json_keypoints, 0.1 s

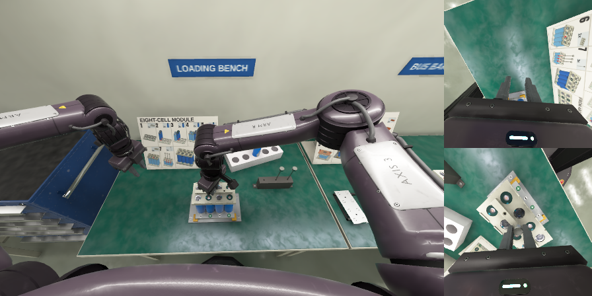R 401 53 178, 0 0 -100, -87 50 0, 19. L 447 357 226, 0 0 -100, 96 -27 0, 31. Base. Camera 134 6 737, 66 3 -75, 5 -100 0
{"right": {"points": [401.0, 53.3, 298.1, 417.9, 43.4, 178.1, 384.0, 63.0, 178.1]}, "left": {"points": [446.6, 357.8, 346.2, 470.9, 350.5, 226.2, 422.3, 364.3, 226.2]}, "base": [0.0, 0.0, 0.000]}

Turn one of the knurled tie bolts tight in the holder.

{"right": {"points": [401.5, 54.5, 298.4, 406.8, 46.0, 178.4, 395.6, 62.6, 178.4]}, "left": {"points": [446.8, 358.2, 346.0, 471.0, 350.9, 226.0, 422.4, 364.6, 226.0]}, "base": [0.2, -0.1, 0.000]}
